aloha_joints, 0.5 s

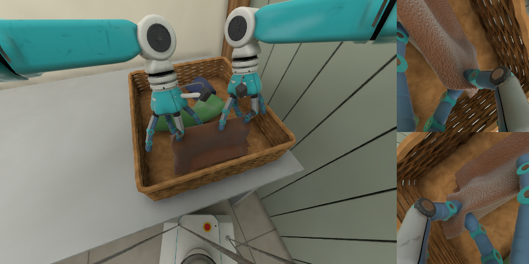R joints 58 15 -70 54 76 -95 21, 417 -130 116, -40 -14 -91, 80 43 -42, 3, tips 0 -10 121, 76 0 122, 0 6 118, -75 0 122. L joints 48 17 -63 72 75 -88 90, 357 56 115, -40 -13 -91, -75 -52 41, 3, tips 0 10 121, 76 0 122, 0 -6 119, -76 0 122. Torso joints 622. Base. Head 0 54. Camera 149 0 425, 58 0 -81, 0 -100 0
[0.841, 0.299, -1.105, 1.260, 1.310, -1.537, 1.573, 0.02, 0.000, 0.010, 0.121, 0.076, 0.000, 0.122, 0.000, -0.006, 0.119, -0.076, 0.000, 0.122, 1.008, 0.265, -1.222, 0.944, 1.320, -1.656, 0.365, 0.03, 0.000, -0.010, 0.121, 0.076, 0.000, 0.122, 0.000, 0.006, 0.118, -0.075, 0.000, 0.122, 0.622, 0.000, 0.000, 0.000, 0.000, 0.950]

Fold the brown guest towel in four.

[0.856, 0.268, -1.114, 1.129, 1.280, -1.497, 1.505, 0.00, 0.000, -0.009, 0.107, 0.076, 0.000, 0.122, 0.000, 0.017, 0.100, -0.076, 0.000, 0.122, 1.036, 0.154, -1.231, 0.699, 1.296, -1.577, 0.190, 0.00, 0.000, 0.009, 0.107, 0.076, 0.000, 0.122, 0.000, -0.016, 0.100, -0.075, 0.000, 0.122, 0.622, 0.000, 0.000, 0.001, 0.000, 0.950]
